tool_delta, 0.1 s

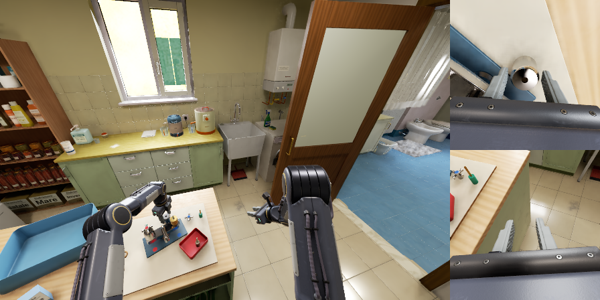R 145 682 521, -51 64 58, 75 0 66, 34. L -342 771 554, 0 100 0, 23 0 97, 54. Base. Camera 822, 0 51 86, 100 0 0

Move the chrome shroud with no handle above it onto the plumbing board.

R500500500 L500500500500500500506 B500500500
